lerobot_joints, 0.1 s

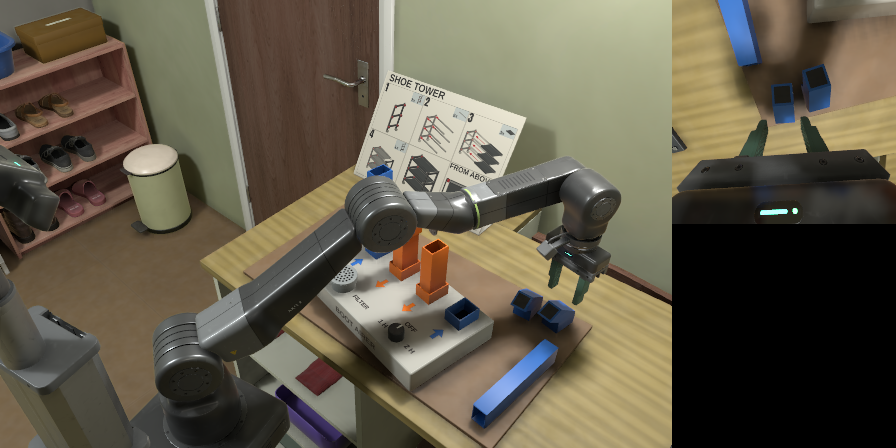R joints 42 65 19 0 96 161, 563 -537 106, 0 0 -100, 39 92 0, 47. Torso joints 393. Base. Camera -361 -626 956, 65 44 -62, 53 -85 -5
{"j1.pos": 41.8, "j2.pos": 64.6, "j3.pos": 19.3, "j4.pos": -0.1, "j5.pos": 96.0, "j6.pos": 161.0, "grip.pos": 43, "t1.pos": 392.7, "forward.pos": 0.0, "left.pos": 0.0, "turn_left.pos": 0.0}

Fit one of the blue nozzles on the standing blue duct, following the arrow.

{"j1.pos": 41.7, "j2.pos": 64.7, "j3.pos": 20.3, "j4.pos": -0.1, "j5.pos": 94.8, "j6.pos": 161.2, "grip.pos": 43, "t1.pos": 392.6, "forward.pos": 0.0, "left.pos": 0.0, "turn_left.pos": 0.0}
